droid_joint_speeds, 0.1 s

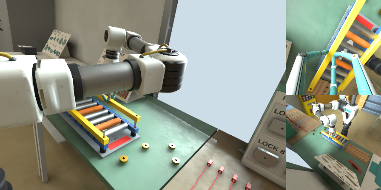R joints 102 13 -86 90 -83 96 69, 468 87 105, -3 -1 -100, -99 -14 3, 9, tips 0 -24 198, 4 2 199, -3 2 199. Torso joints 281. Base. Camera 118 -540 453, 62 68 -38, 77 -62 16

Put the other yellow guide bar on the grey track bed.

[0.00, 0.00, 0.00, 0.00, 0.00, 0.00, 0.00, 0.74, 0.000, 0.000, 0.000, 0.000, 0.000, 0.000, 0.000, 0.000, 0.000, 0.000, 0.000, 0.000, 0.00]
